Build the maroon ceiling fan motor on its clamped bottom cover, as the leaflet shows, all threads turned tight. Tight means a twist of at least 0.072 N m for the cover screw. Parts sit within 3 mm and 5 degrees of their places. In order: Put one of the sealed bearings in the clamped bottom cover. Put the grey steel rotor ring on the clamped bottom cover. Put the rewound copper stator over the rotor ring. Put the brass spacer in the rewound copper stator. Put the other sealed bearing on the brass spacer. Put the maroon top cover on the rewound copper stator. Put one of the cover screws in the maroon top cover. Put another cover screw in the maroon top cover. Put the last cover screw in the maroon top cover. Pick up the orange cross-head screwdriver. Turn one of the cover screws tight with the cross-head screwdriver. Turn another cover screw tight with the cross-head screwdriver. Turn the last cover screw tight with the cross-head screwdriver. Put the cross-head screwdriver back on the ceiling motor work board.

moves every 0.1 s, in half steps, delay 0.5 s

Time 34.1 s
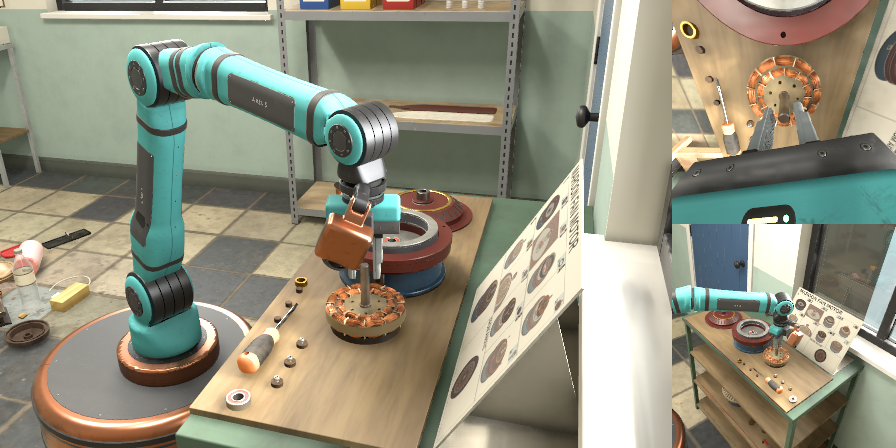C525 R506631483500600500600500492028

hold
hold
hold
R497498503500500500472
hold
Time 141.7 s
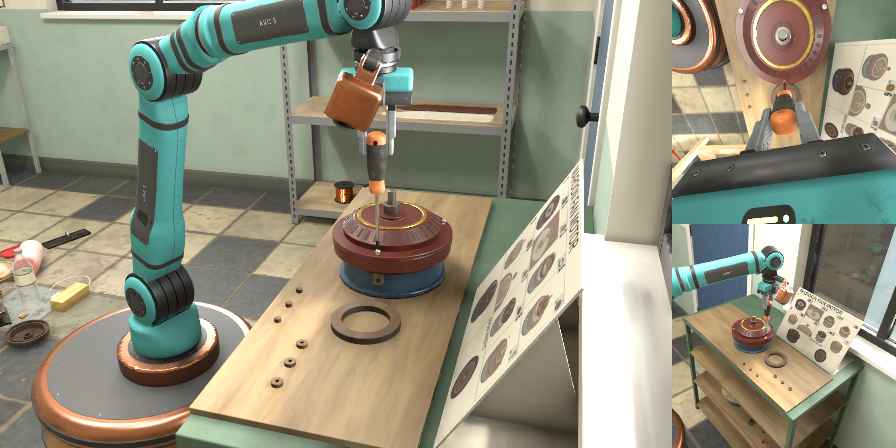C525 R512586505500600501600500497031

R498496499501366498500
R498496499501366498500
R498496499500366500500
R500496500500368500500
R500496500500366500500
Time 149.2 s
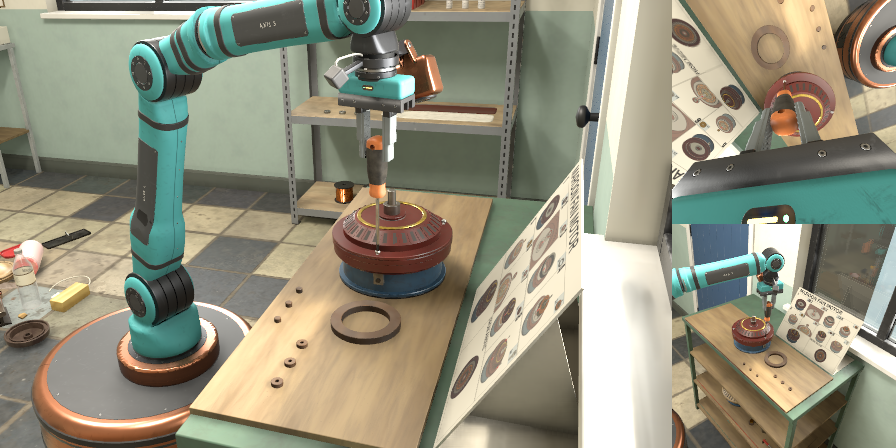C525 R512587504500600500422500562031

R499502507500636500500
R499502507500636500500
R499502507500634500500
R502502507500634500500
R502502507500636500500
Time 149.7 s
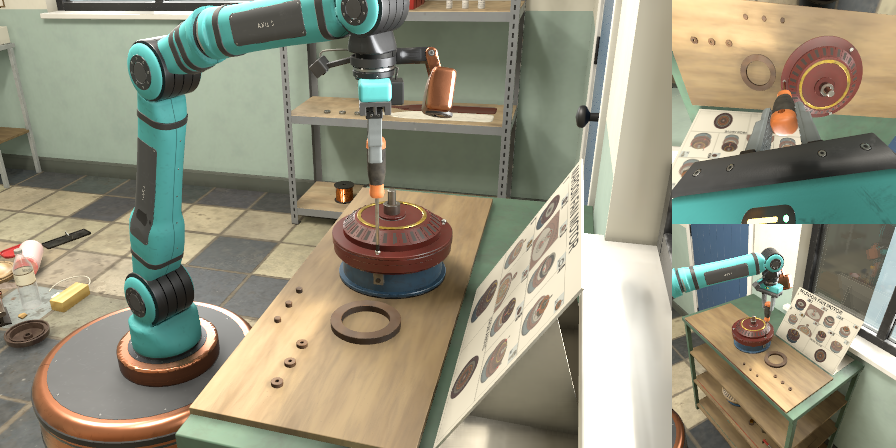C525 R512587504500600500512500599031

R503502505502636501500
R502502504501636498500
R502502504501636498500
R502502504501636498500
R503502503502636501500
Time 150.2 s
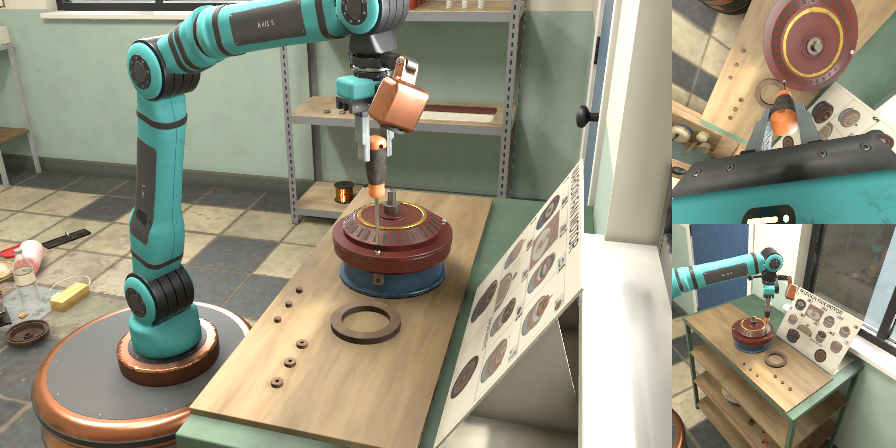C525 R512587505500600500590500543031

R504502501503636500500
R504502501503636500500
R502502501501636498500
R502502501500636500500
R500500500501630498500
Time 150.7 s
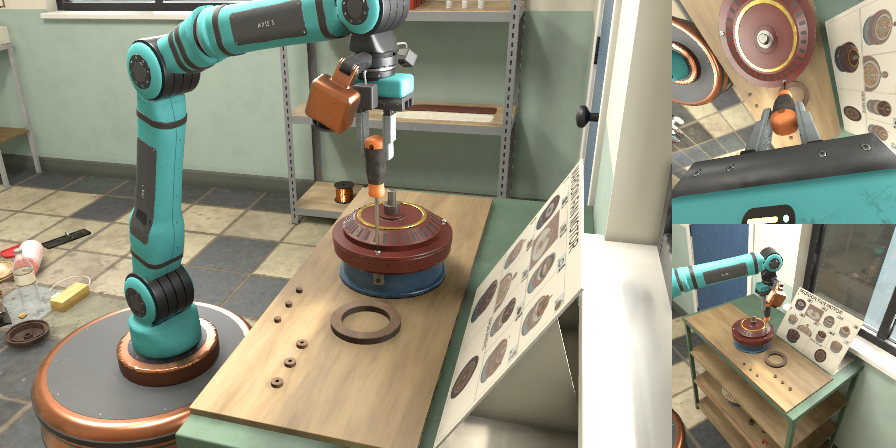C525 R512587505501600499583499445031

R500494500503594500500
R499488502501546498500
R499486504501476498500
R499488507501418498500
R498494506500382500500
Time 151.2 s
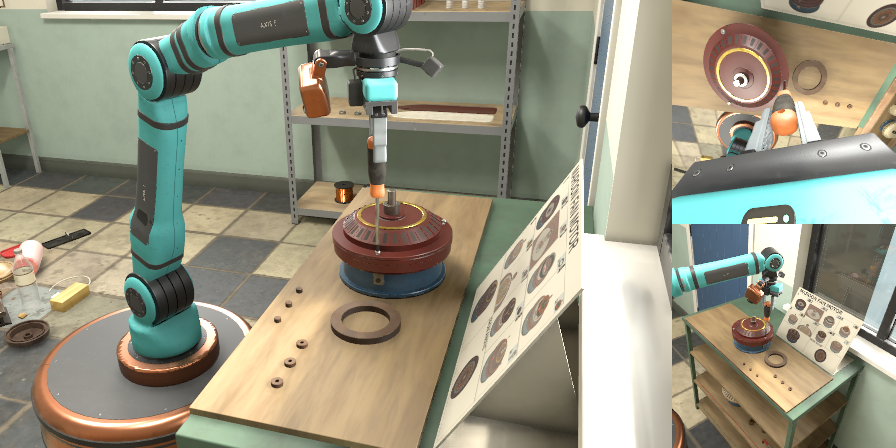C525 R513587505500600499496499400031

R496498505497370500500
R496496505497368500500
R495496506498366499500
R496496505500366500500
R495496503500366500500
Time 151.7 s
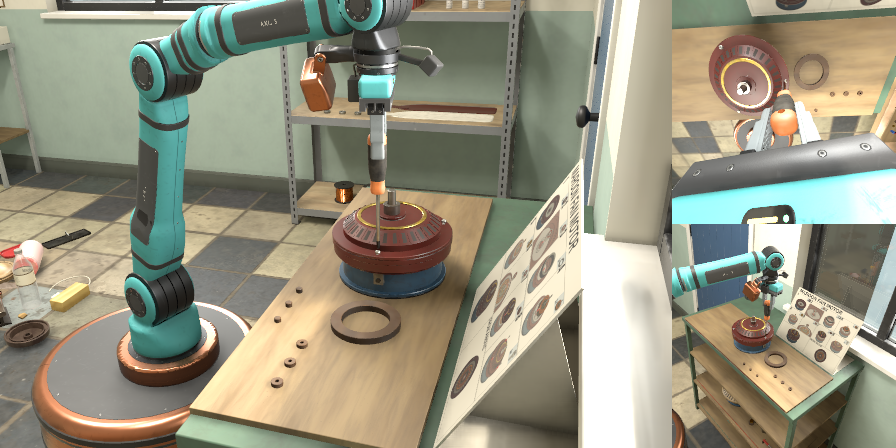C525 R513586505500600501496501400031

R495496503500366500500
R495496503498368499500
R493496502498368499500
R494496500498368499500
R496498499500366500500
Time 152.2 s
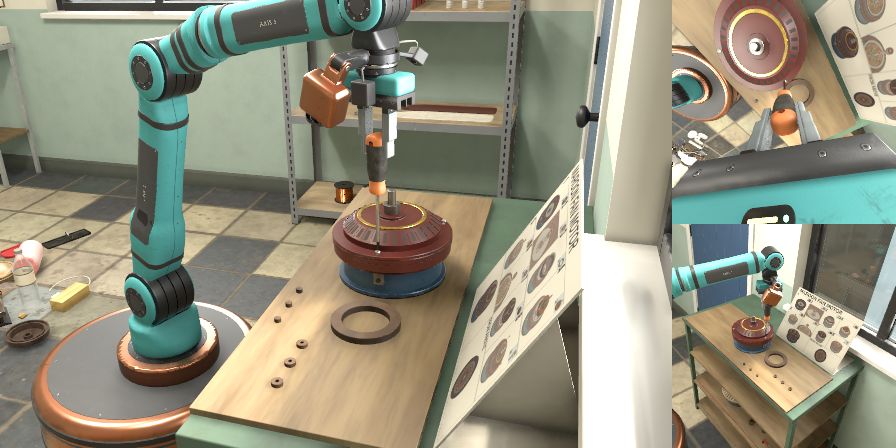C525 R513586505500600501583500444031

R497498500500366500500
R497498500500366500500
R497496500501366498500
R497496497501366498500
R500496497500366500500
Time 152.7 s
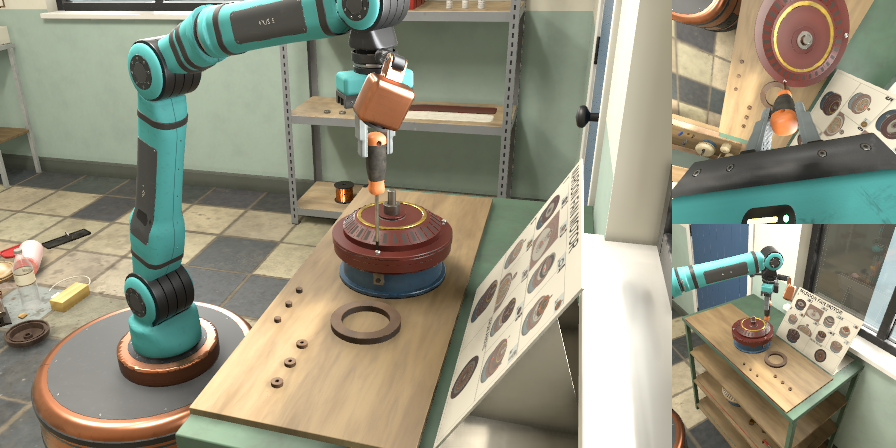C525 R512586505500600500592500540031

R498496499500368500500
R500496500500368500500
R500496500500366500500
R503496500500366500500
R502496501500370500500
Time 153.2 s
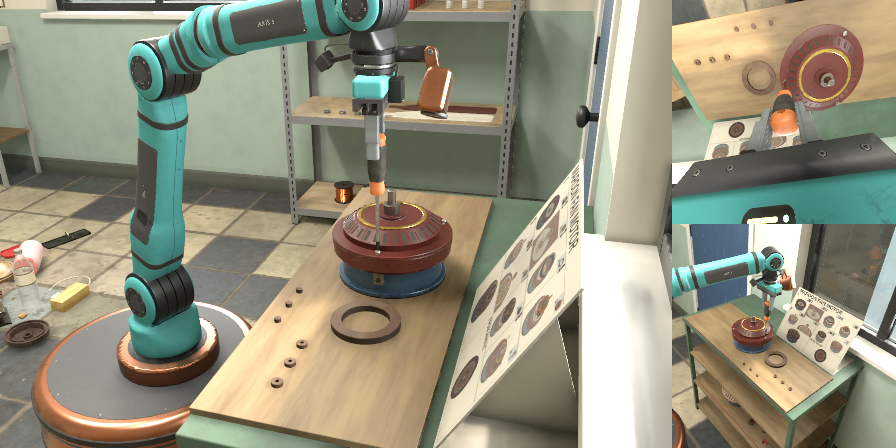C525 R512586504500600500513500599031

R500502503500404500500
R500510503500448500500
R499510502500482500500
hold
hold
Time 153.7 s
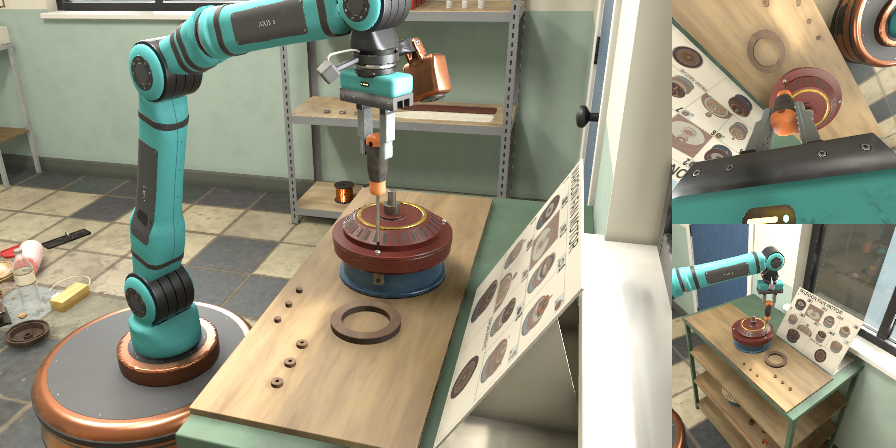C525 R512586504500600500423500563031

hold
R497502503500546500500
R496502505500592500500
R496502505500626500500
R495502506500634500500
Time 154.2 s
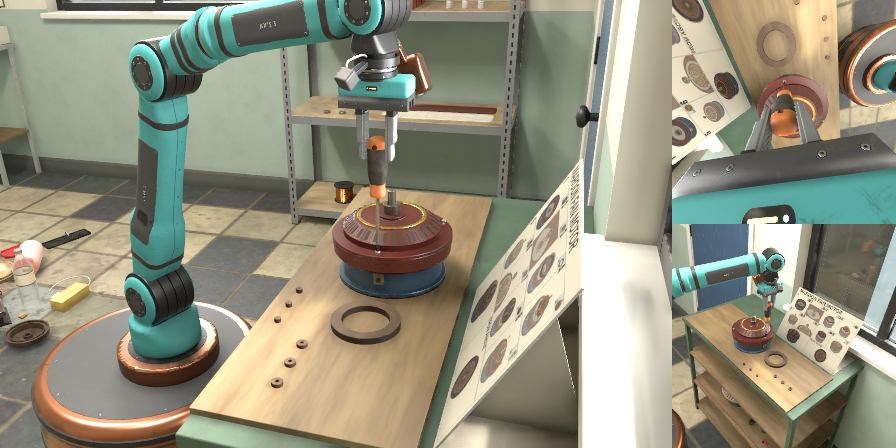C525 R512587503500600500406500534031

R495502506500634500500
R495502506500636500500
R496502507500636500500
R498502506500636500500
R499502507500636500500
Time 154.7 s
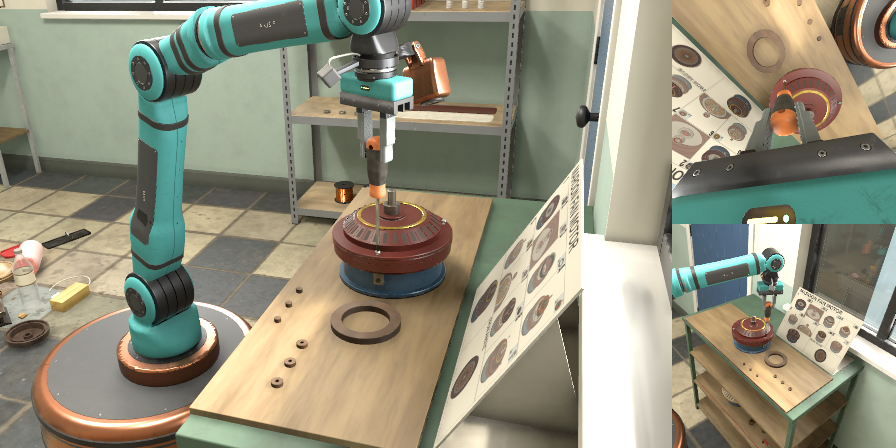C525 R512587504500600500436500577031

R499502507500636500500
R499502507500636500500
R500502506500634500500
R500502506500634500500
R503502505502636501500
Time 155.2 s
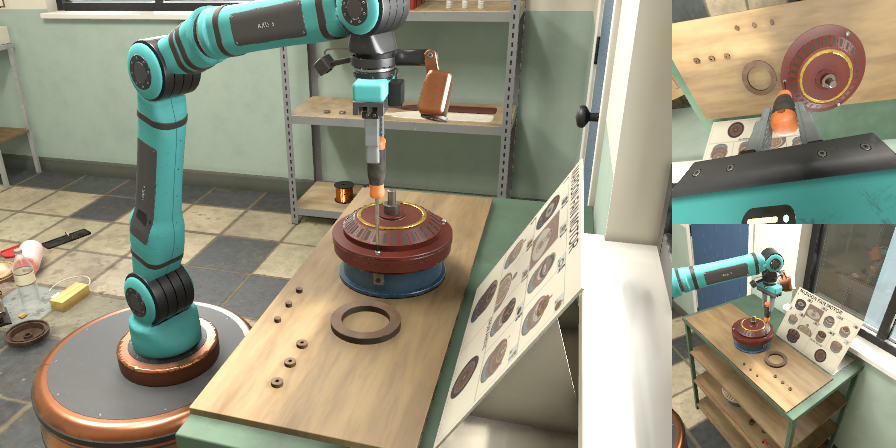C525 R512587504500600500531500595031

R503502505502636501500
R503502505500636500500
R502502504500636500500
R503502503501636498500
R503502500503636500500
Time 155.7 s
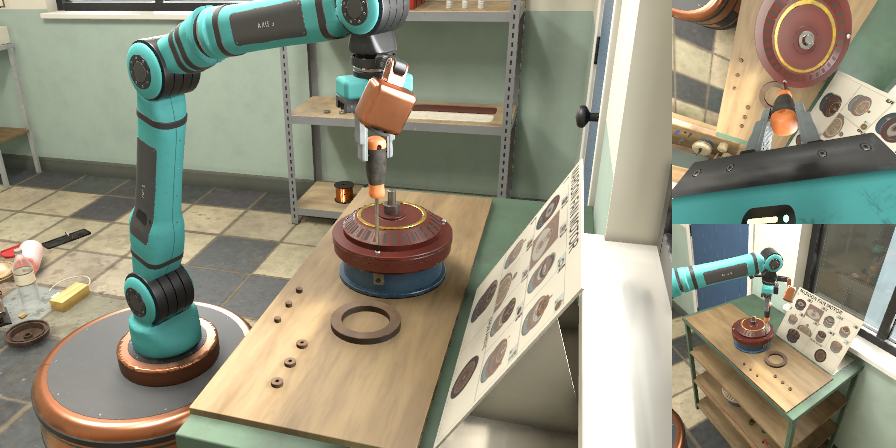C525 R512587505500600500597500523031

R503502500503636500500
R502502501500636500500
R502502501500634500500
R500500500500630500500
R500494500501594498500
